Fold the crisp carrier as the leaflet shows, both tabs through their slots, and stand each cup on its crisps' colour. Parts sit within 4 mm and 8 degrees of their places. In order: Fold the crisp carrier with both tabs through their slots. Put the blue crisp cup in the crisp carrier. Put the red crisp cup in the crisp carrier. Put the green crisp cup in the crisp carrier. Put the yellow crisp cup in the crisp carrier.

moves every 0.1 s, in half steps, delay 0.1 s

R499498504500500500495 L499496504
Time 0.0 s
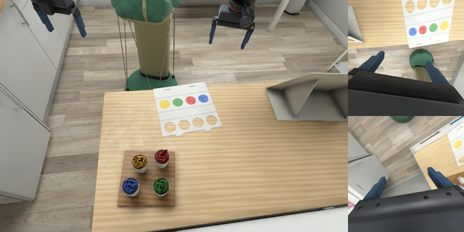C558 R410605398500600500598500482110e298565455 L552613402500600500402500518110e642552491

R511508499503506497500 L496502501491500501500
R532522493509514490489 L490514497478500503500
R550536487516522484500 L487522494469500505500e519558512
R559542485518526483500 L487524494467500506500e512528523
R562546484519528481493 L483522493464500507500e507500532
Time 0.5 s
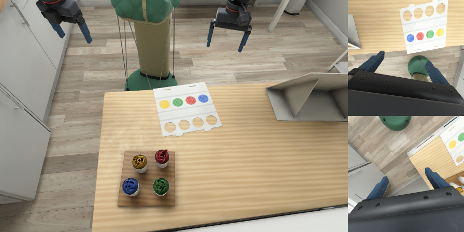C558 R419612395509599509595494468098e303571449 L550617400497598482402500518110e646561495

R562546484519528481500 L481520494462500507500e506494533
R562546484519528481493 L474522496468506507500e506514514
R564546483519528481500 L467526498478516503500
R562546482517528480493 L463528497490524499500
R559542481516526482500 L459528497497528497500
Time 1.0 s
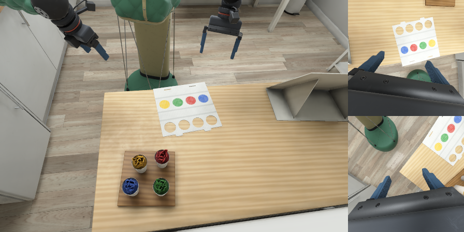C558 R436624390529593521582487444077e310583440 L543624398490591461404501528110e647563498

R552534483516524484493 L459524497501528496500
R543528489512520487500 L464518501503526497500
R534522492510516488500e519528485 L474514502503520499500e494684446
R531518495507514490500 L475514505501518498500e484654451
R531518495507514490494 L473512504501518496500e480626452
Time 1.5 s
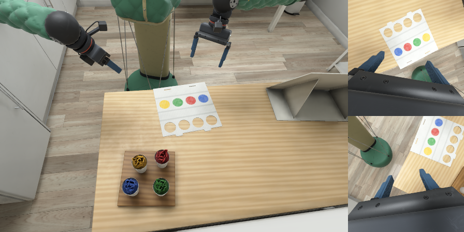C558 R448632386543587525569486429070e314591436 L535630396484592465412503547110e647597486

R542530488513518487500 L461518502501526496500e466632441
R555538480516524482493 L453526497504532495500
R564546476519528481500 L447532496504536495500
R564544478519530481493 L446530497504538495500
R565542481519530481500 L448528500502538494500
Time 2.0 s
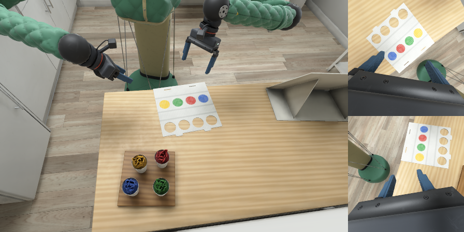C558 R462643381560576526551489415050e320604433 L523637395479594473429504570110e637624471

R565542481519530479493 L447528502502538494500
R566542479519530479500e538566487 L446528499504536495500
R564544478519528481497 L446530499504536495500
R558548483516524484500 L448532498504538495500
R554552490510518488500 L453532497504538495500
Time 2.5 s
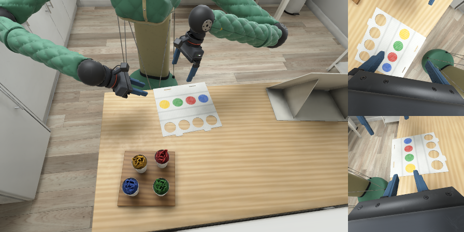C558 R478655375577560521527499404040e328619430 L509645394476596484457504590110e626639458

R544554499504512493500 L456532499503534497500
R538552506 L460538502501530496500
R529544509 L466548500501520498500
R518530508 L471558499
R509514505 L477562499
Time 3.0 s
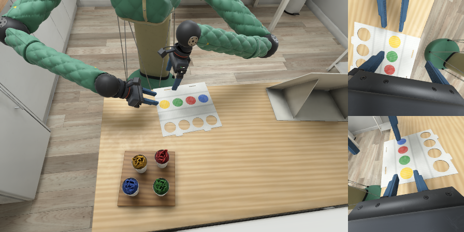C558 R488668376580557519522500403040e334628429 L500658393475596491478503597110e618648453

L484560499
L487550500
L491534501
L495516503
hold
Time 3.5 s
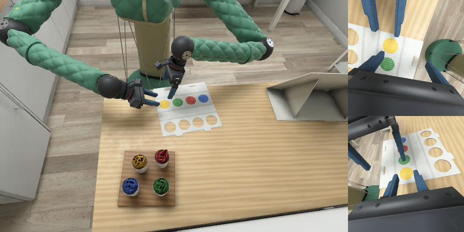C558 R488668376580557518522500403040e335628429 L497669393475596491477503597110e617653455

L497498501
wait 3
R499496504 L499494504
R498494506 L496492505
hold
hold
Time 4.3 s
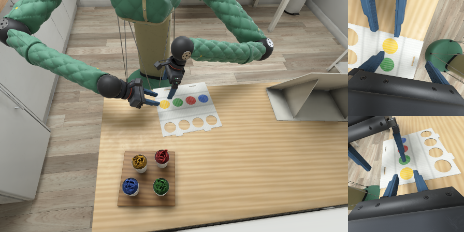C558 R488668376580557518522500403040e334628429 L497669393475596491477503597110e617653455

hold
R507514504 L496512501
R515530505 L492526498
R519538506 L489534496
R513532504 L489532494
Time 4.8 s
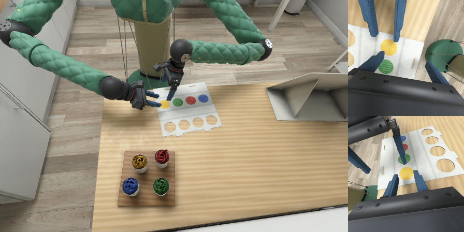C558 R491673376580557518523500403040e337631429 L496674392475596491477503597110e616655455

R506528506 L492526498
R501522504e513516500 L496518501499500497500
R497518503e511512499 L499512504
R497516503 L499510504500500500500
R499518504
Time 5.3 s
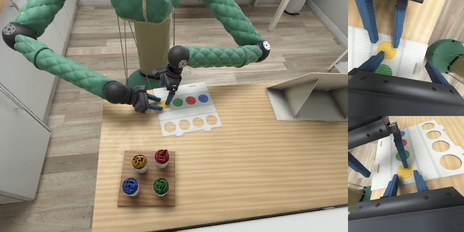C558 R491678377580557518522500403040e338634429 L495679392476597491477504597110e615657456

hold
hold
hold
hold
L498496499
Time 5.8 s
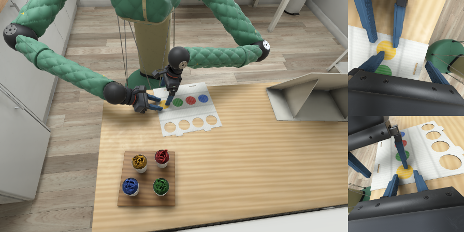C558 R491678376581556518522500403040e338635430 L495680392476597491477504597110e615657456

hold
L500498500
hold
hold
R499522504 L498498499
R499526504 L499500497
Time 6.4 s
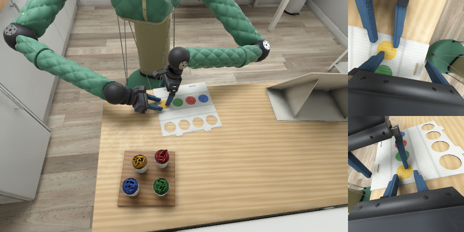C558 R491678376581556518522500403040e338635430 L495680392476597491477504597110e615657456

R498526506 L502500494
L502500492
L504500489
L503498490
L504496493
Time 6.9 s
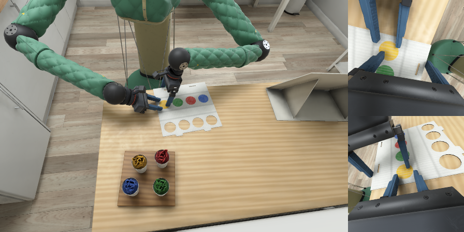C558 R491678376581555518522500403040e338636430 L495680390476597491478503597110e615657456

L504492493
L502488494
L502486494
L500482494
L500478494
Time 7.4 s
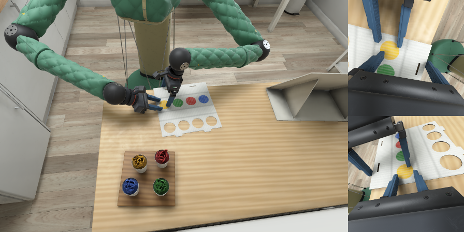C558 R491678376581555518522500403040e338636430 L496678390475597492478502597110e615656455

L501474492
L502470488
L503468484
L502466480
L503470478
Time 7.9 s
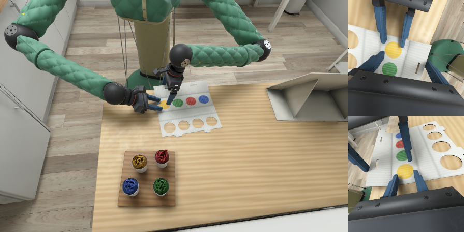C558 R491678376581555518522500402040e338636430 L497672388476597492478503597110e614654452

L503474476
L504478474
L504482474
L504488474
L504488474
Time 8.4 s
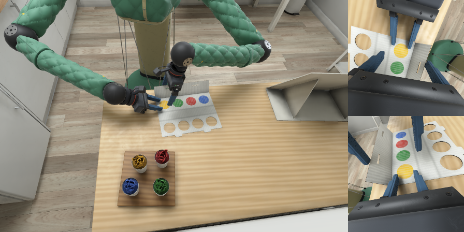C558 R491678376581555518522500403040e338636430 L498666382476597492478502597110e612653449

L504478482e487504488
L502466488
L507478473500500500500
L517496447502500501500
L527514422504500501500
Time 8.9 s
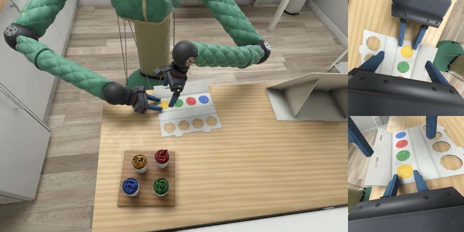C558 R491678376581555518522500402040e338636430 L500662375475597492478503597110e610652445

L531522411506500502500
L532526407506500500500
L530528413506500500500
L522538438
L512546464
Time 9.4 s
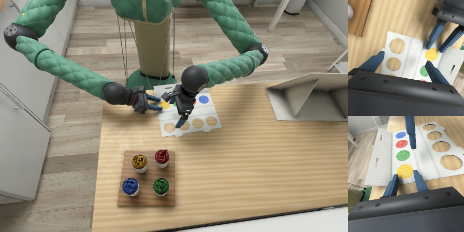C558 R491678376581555518522500403040e338635430 L508669352474597498478496597110e605653440

L507542485
L501534496
L499526502
L499518504
L499508502
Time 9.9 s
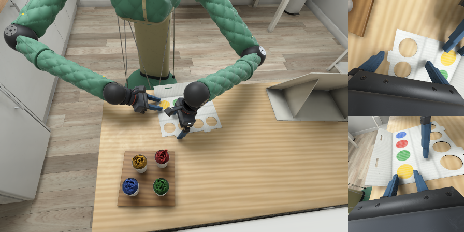C558 R491678376581555518522500403040e338635430 L509679349474597497478497597110e605655442

hold
hold
R501528504 L498500506502502501500
L498500512502504501500
L498502514
L496500513
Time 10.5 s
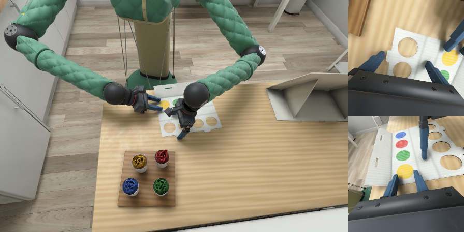C558 R491678376581555518522500403040e338636430 L509679350474597497479497598110e606655442

L497498510
L496494507
L496490507
L496486507
L496480507
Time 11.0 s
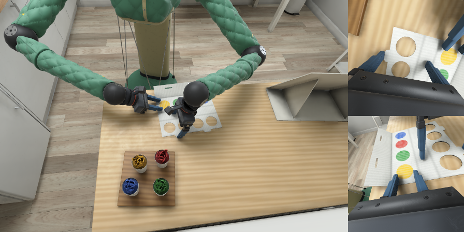C558 R491678376581555518522500403040e338636430 L509679350475597497479497598110e606655442

L495474509
L494466511
L494458513
L494446519
L491438527
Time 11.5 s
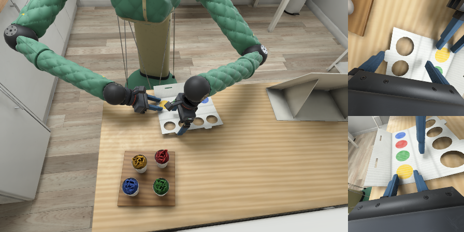C558 R491678376581555518522500403040e338636430 L509671352475597497479498598110e606652441

L488430536
L485432546
L483436560
L479446571
L476464583
